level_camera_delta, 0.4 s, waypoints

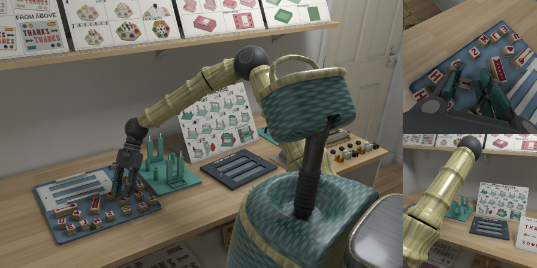R -264 838 1188, -20 85 -49, -92 1 38, 36. Camera 914, 1 45 89, 100 -3 0

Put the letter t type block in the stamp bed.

R500530501500500500500
